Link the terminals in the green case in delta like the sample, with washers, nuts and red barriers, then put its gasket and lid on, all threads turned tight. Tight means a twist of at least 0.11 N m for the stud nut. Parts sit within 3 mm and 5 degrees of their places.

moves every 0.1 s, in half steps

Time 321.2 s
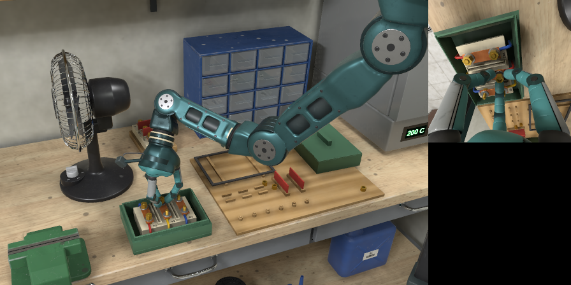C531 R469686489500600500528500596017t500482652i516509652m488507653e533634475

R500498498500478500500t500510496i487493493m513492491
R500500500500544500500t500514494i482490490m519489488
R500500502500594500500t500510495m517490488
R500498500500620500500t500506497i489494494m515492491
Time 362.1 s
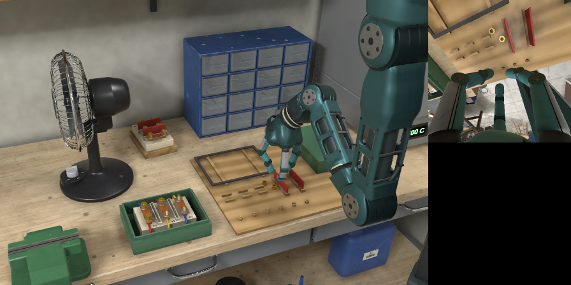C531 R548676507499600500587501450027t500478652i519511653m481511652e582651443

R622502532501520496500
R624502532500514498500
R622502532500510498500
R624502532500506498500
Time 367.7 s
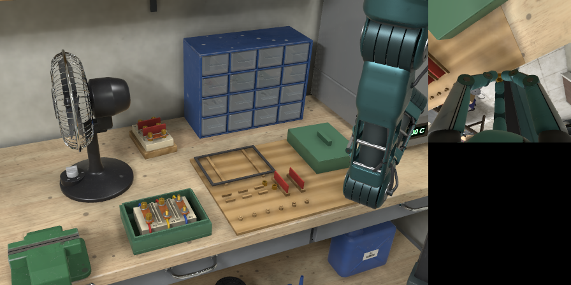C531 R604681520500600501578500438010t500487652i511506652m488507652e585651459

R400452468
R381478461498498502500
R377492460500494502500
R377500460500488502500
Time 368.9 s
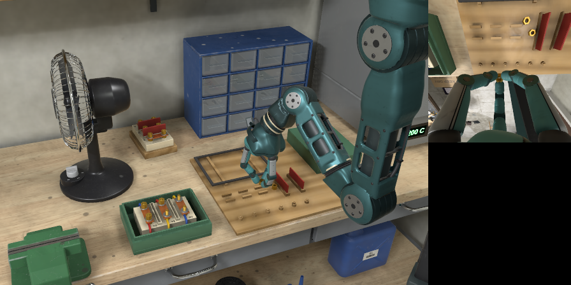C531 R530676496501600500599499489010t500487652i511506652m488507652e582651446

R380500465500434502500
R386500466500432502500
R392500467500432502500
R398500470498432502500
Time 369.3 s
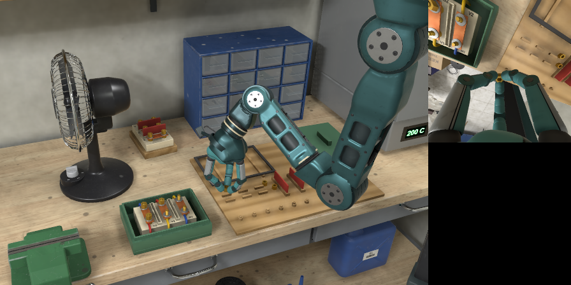C531 R507676489501600501594499535010t500487652i511506652m488507652e571651458

R401500472498430502500
R407500473498430502500
R411500474500432502500
R415500475500436502500
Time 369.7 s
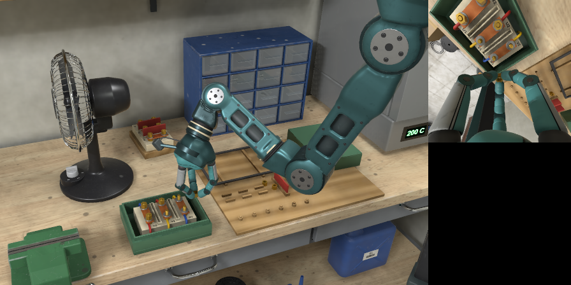C531 R488677483501600501566499575010t500487652i511506652m488507652e554646465

R421502474500440502500
R435504478498448502500
R448508483498456502500
R463512489500466500500
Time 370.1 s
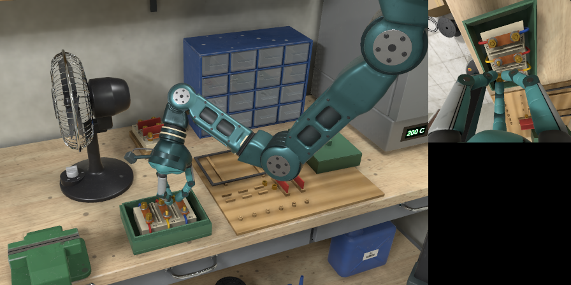C531 R476678479500600500536500593010t500487652i511506652m488507652e540640469

R475514492500476500500
R487516496500486500500
R494516499500492502500
R500514500
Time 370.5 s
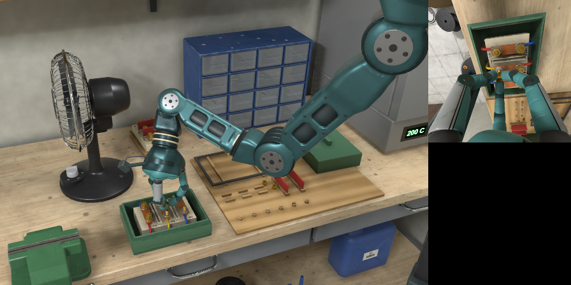C531 R473681478500600500526500596010t500487652i511506652m488507652e537637469

R502508500
R502504500
hold
hold
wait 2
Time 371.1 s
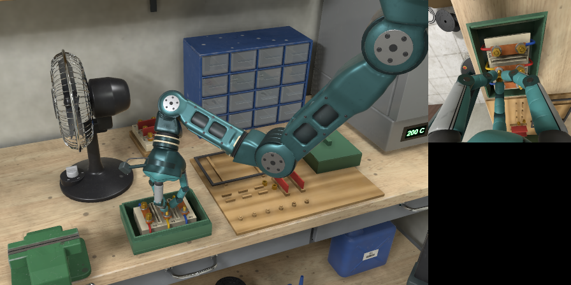C531 R473682478500600500527500596010t500487652i511506652m488507652e537638469

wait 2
R500504500
R498508500
R500510500
R500510500i492495496m506495497
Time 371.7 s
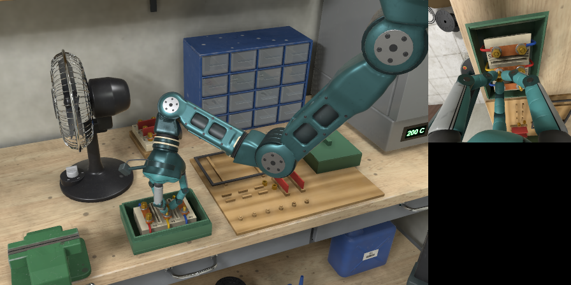C531 R473683478500600500527500596010t500487652i511506652m488507652e537638469

R500510500
R500508500
R500508500
R500508500
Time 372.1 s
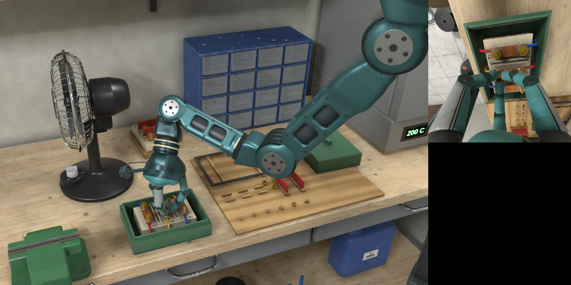C531 R473685478500600500527500596010t500487652i511506652m488507652e537638469

hold
hold
R500502500500548500500t500507497i491494494m509494495
R500504500500594498500t500511494i485490490m515490491
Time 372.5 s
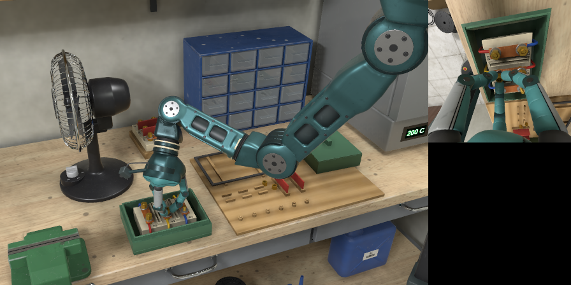C531 R473686478500600500537500593009t500487652i510506652m488507652e539639468

R502504498500618500500t500513493i483489488m517489489
R500502498500620500500t500510495i487492492m513492492
R500502498500620500500t500503499i495497498m504497498
R500502498500604502500t500499500i501500500m499501500
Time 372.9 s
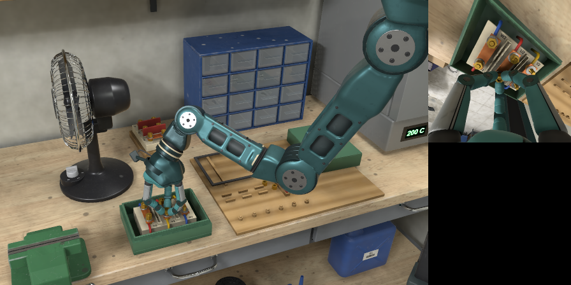C531 R473686478501600500593499536009t500487651i510506652m488507652e549645462

R500502498502526502500t500498500i501501500m498501500
R500502498500438500500t500498500i501501500m498501500
R498502500500386500500t500498500i501501499m498501500
R498500502500374502500t500499501i499500500m501499501
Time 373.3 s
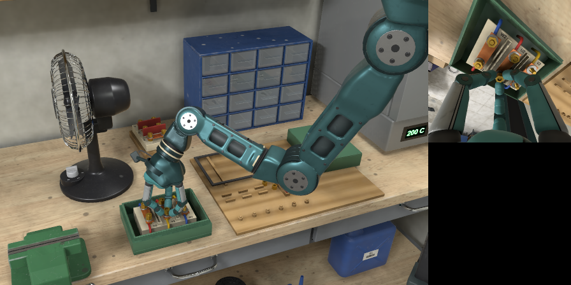C531 R473686478501600500584499554015t500484652i513508652m486508652e547644464

R498500502500374502500i499500500m503498501
R498500500500382500500t500499500i501500500
R498498498498424500500m505497500
R498498498498478500500t500504498i496497498m505497497
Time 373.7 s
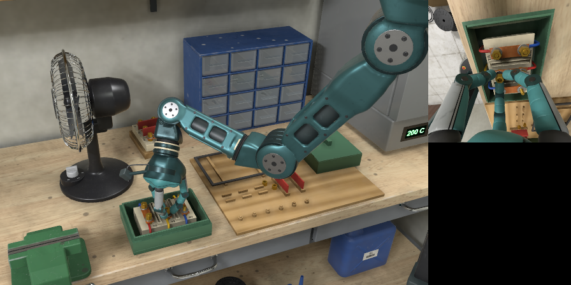C531 R473686478500600500523500597015t500483652i514508652m487507654e537638469

R500500502500544500500t500510496i488493494m512493492
R500500502502594500500t500515493i482490489m519489487
R500500500500622500500i483490489m519489487
R500498498500626500500t500509496i487493493m514492492
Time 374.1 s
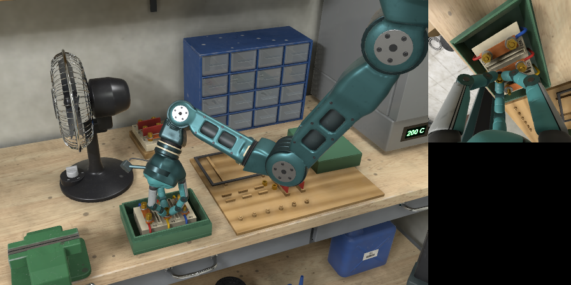C531 R473686478501600500569500573008t500488651i511506651m489507652e544642466

R500498498500626500500t500503499i496498498m505497498
R500498498502608500500t500499500i501500500m499500500
R500498498502526502500t500498500i501501500m499501500
R500500498500438500500t500498500i501501500m498501500
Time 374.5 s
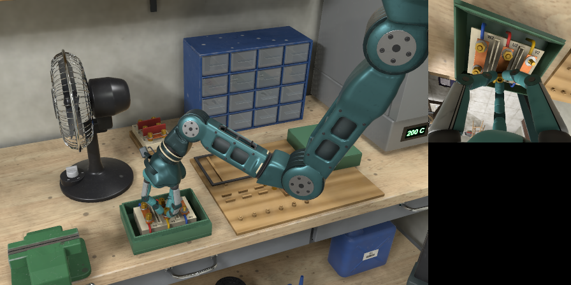C531 R473686478500600500598500519012t500486651i513507652m487507653e551646460

R500502500500386500500t500497500i501501500m498501500
R498500502500374500500t500498501m503498499
R498500502500374500500t500498501m505497499
R498498500498382500500t500498501m503499500
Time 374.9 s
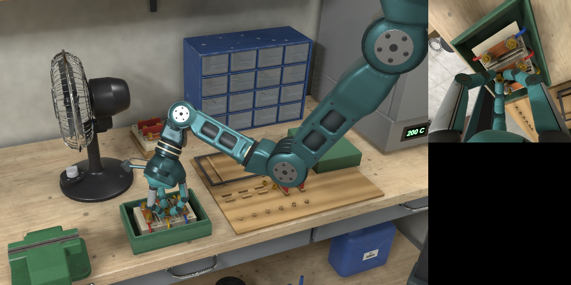C531 R473686478500600501552499585016t500483652i514508652m487507653e542641467

R500498500498424500500t500504498i494496497m507496496
R498498500498478500500t500510495i487492493m514492491
R500500502500544500500t500514493i482490489m519489487
R500500502500594500500t500510495
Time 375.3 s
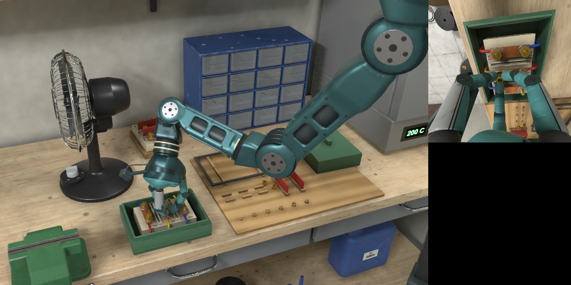C531 R473686478500600500532500595009t500488650i511506651m489507652e539639468

R500498500502622500500t500506497i487493492m516491490
R500498500502626500500i490494494m512493492
R500498500500626500500t500502499i496498498m504498498
R500498500500610502500t500499500i501500500m499500500
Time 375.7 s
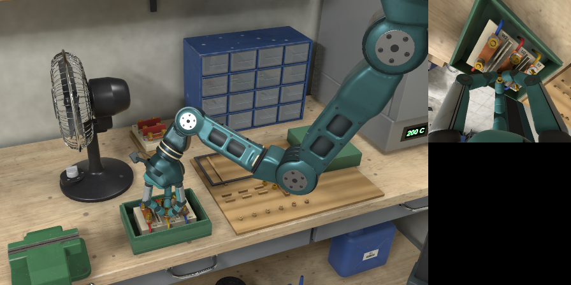C531 R473686478501600500593499536010t500487650i511507651m488507652e549645462

R500498498500526502500t500499500
R500500498500436500500t500498500i501501500m499501500
R500502500500386498500
R500500502500376500500t500495502i502501501m502499500
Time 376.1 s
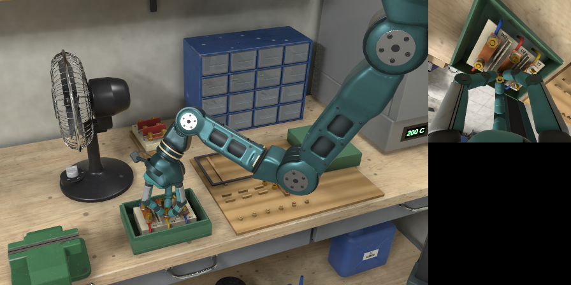C531 R473686478501600500584499554014t500485650i514508651m487508653e547644463

R498500502500374500500m504497500
R498500500498382502500t500499501i498499499m504497498
R498498498498424500500t500507497i490494495m511494493
R498498500498476500500t500513494i483490490m517490488
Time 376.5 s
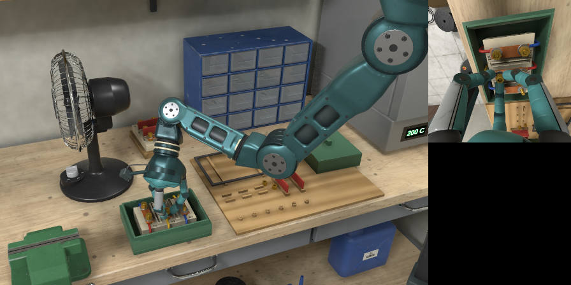C531 R473686478500600500523500597013t500484651i513507651m488507652e537638469

R498498502500544500500t500512494i484491490m518490488
R498498500500594500500t500508496
R500498500502622500500t500505497i489494493m515491490
R500498500502626500500t500504498i491495495m512493493
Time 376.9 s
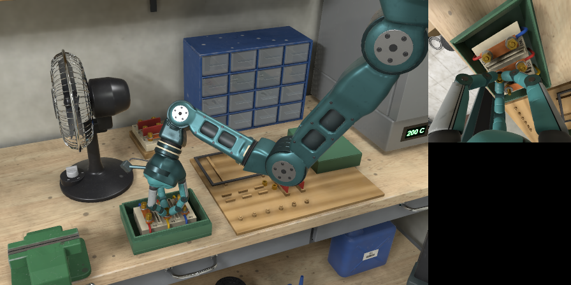C531 R473686478501600500568500573009t500487649i511506650m489506652e544642466

R500498500500626500500t500502499i497498498m504498498
R498498500500608502500t500499500i501500500m499500500
R500498500500528502500m499501500
R500498498500438500500t500498500i501500500
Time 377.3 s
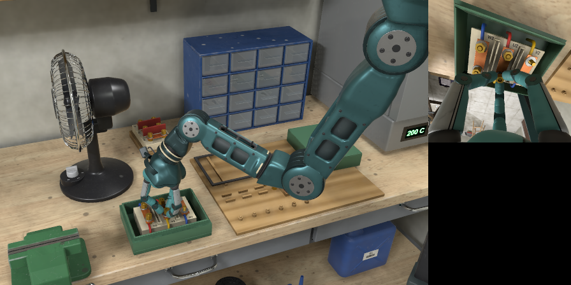C531 R473686478500600500598500518013t500486650i513507651m487507652e551646461

R500500500500386500500t500499500m500500499
R498502500500374500500t500495502i503502501m502499500
R498502502500374500500t500498501i498499499m504498498
R498500500498382500500t500505499i491495496m511493494
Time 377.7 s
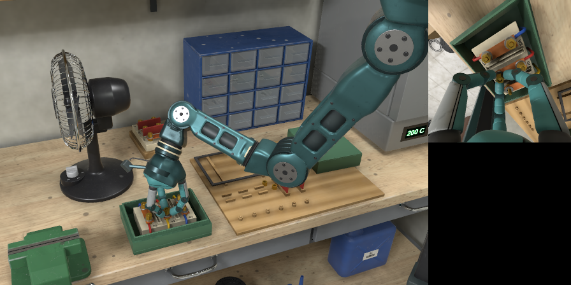C531 R473686478500600501553499585016t500482651i514508651m487508652e542641467

R500498500498422500500t500512495i484491491m518490489
R500498500498476500500t500511495i485491491m518490489
R498498500500544500500
R500498500500594500500
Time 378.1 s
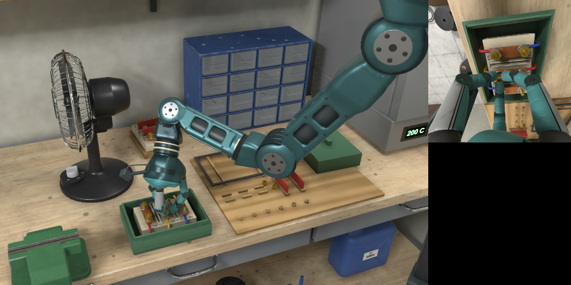C531 R473687478500600500533500594009t500487650i510506650m489506651e539639468

R500498498500620500500
R498498498500618500500
R498498498500576502500
R498498498500532502500
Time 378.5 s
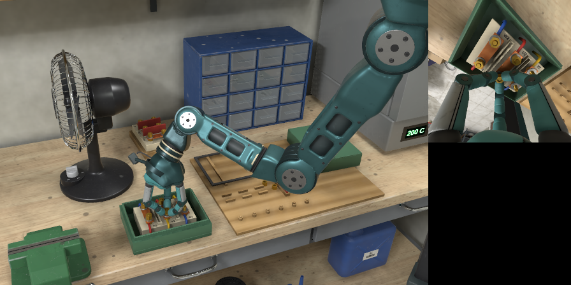C531 R473686478500600500588500548009t500487650i511506650m489506651e548644463

Rt500507496
hold
R498498500500506500500t500505497i489494494m513493492
R498498500500546498500t500502499i496498498m505497498
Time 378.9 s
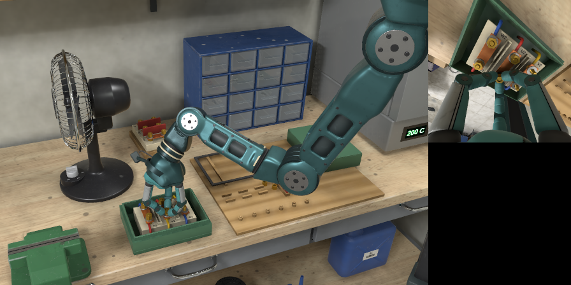C531 R473687478500600499590500544009t500487649i511506650m489506651e549645463

R498498498502576500500t500499500i501500500m499500500
R498498498502522500500t500499500i501501500
R500498498500438500500t500498500m499500499
R500500502500386498500t500499500
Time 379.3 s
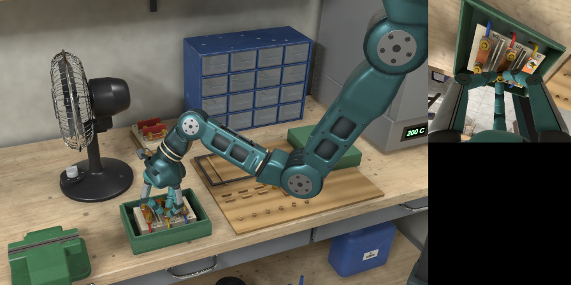C531 R473686478500600500594500535013t500485650i514508651m488507652e549645462

R500502502500374500500t500497503i502501501m501499501
R498502502498374500500t500499503m498501501
R500500500498382500500t500501502
R500498500498424500500t500504501
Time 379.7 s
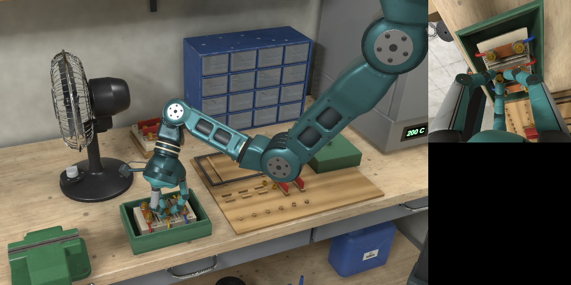C531 R473686478500600500534500594017t500484653i515509652m486508653e539639468

R500500498498476500500t500505500
R502500500500544498500t500506500
R502500500500594498500t500506500
R502500500500620500500t500504498i497498499m504497498
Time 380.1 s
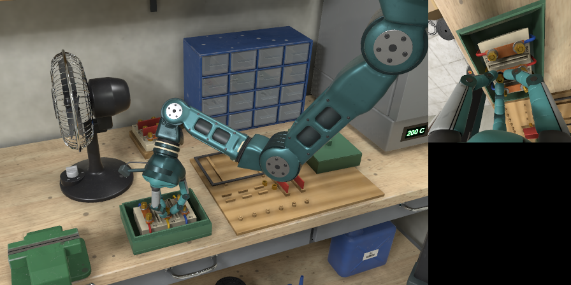C531 R473686478501600500551500586015t500488654i515509652m485509652e541640467

R502500502502626500500t500506496i493496497m508495496
R502502502502628500500t500502497i496497498m505497498
R500500502502610502500t500497499i501500500m499501500
R502500502500528502500t500493500i503502501m496502501
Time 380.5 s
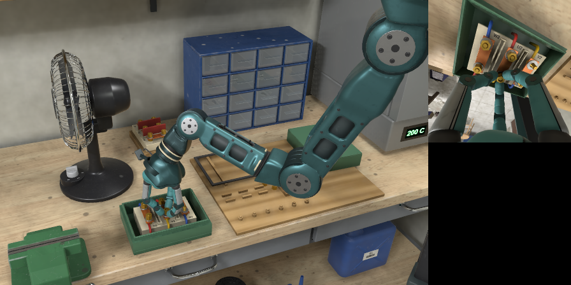C531 R473686478501600500598499519013t500487652i514508651m487507652e550646461

R502500500500438500500t500493500i504502501m495503501
R500500502500386500500
R498500502500374502500t500504500i498499500m502499500
R498500502500374502500t500505500i496498500m504497500
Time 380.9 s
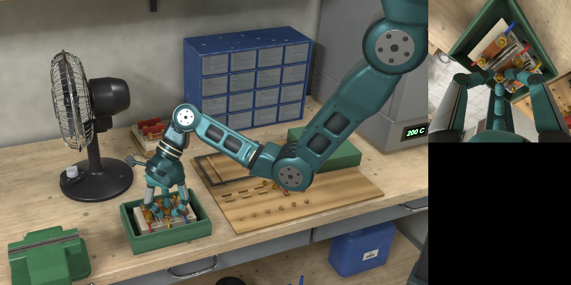C531 R473686478500600500570500572022t500481653i517510652m483510653e545643465

R498498500500382500500t500505500
R498498500498424500500t500503500i496498500m504497500
R498498498498478500500t500500499i496498500m505497500
R500500500500544500500t500499500i496498500m501500500
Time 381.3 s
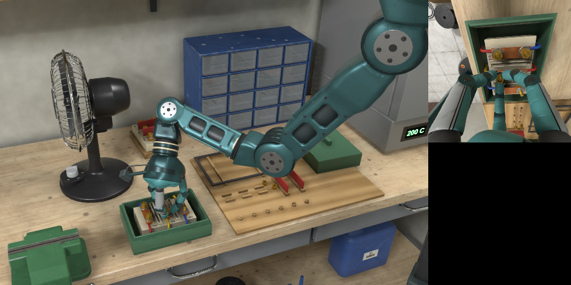C531 R473686478500600500522500597013t500486653i512507653m486508654e537638469

R502500500502594500500t500501500i499500500m503499499
R502500500500620500500t500507498i493496496m510494495
R500500498500626500500t500510496i489494494m513493493
R500500498500628500500t500506497i493496495m508495495
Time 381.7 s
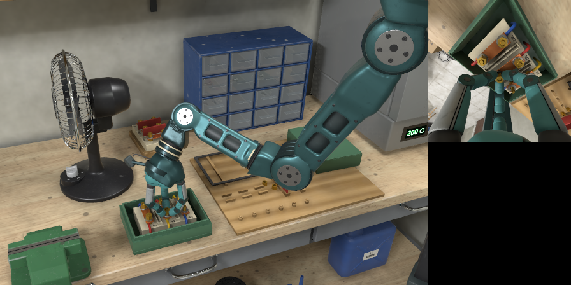C531 R473686478501600500583499556010t500487653i511507653m488507653e547644464

R500500498502610502500t500498499i500500498m500500498
R500500498502528502500t500494500i505503500m495503500
R500498500502438500500t500494500i505503500m494503500
R498500502500386500500i505503500
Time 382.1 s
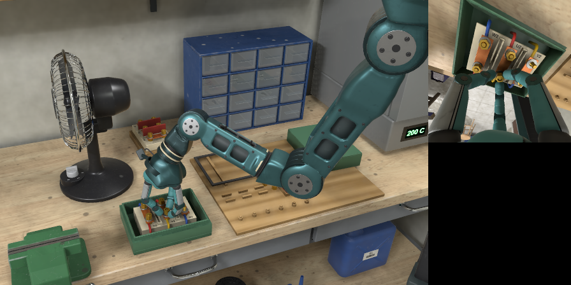C531 R474686478501600500594499535019t500482652i515509652m485509652e549645462

R497500504500376500500t500503500i498499500m503498500
R498500502498374500500
R498498500498382500500t500505500
R498498500498424502500t500505500i496498500m505497500
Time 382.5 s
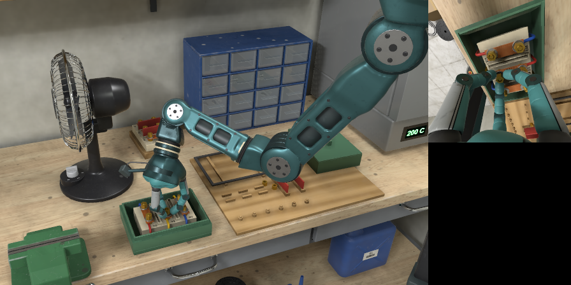C531 R473686478501600500534500594015t500485652i514508652m487508653e539639468

R500498500500478502500t500504500i496498500m501500500
R500500500500544500500t500505500i496498500
R500502500500594498500t500501500i499500500m503498499
R502500500500620500500t500506497i493496496m510494495
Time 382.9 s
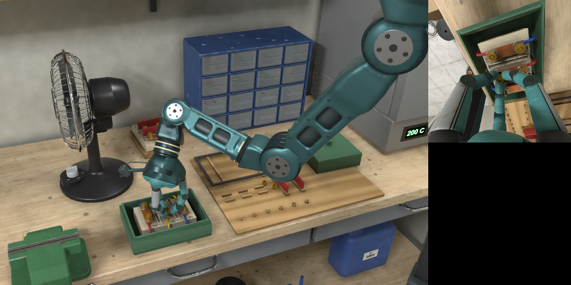C531 R473686478500600500551500586011t500487653i512507653m486508653e541640467

R502500500500626500500t500506496i492495495
R502500500500626500500t500502499i497498499m503499499
R500500500502608500500t500500501i501501501m498501501
R500500498502528502500t500499500i502501500m497502500
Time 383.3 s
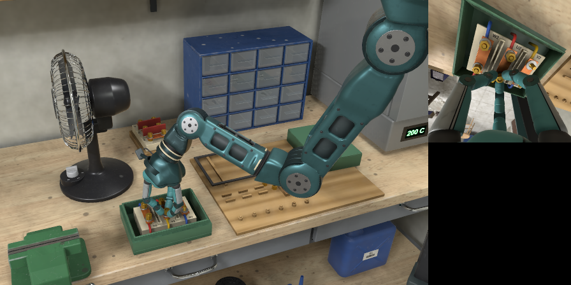C531 R473686478501600499598499519012t500487653i512507653m487508654e550646461

R500500498502438502500t500498500i502501500m497502500
R500502500500386500500t500497500i502501500m497502500
R498500502500374500500t500502499i498499499m504497499
R498500502500374500500t500502499i498499499m506496499
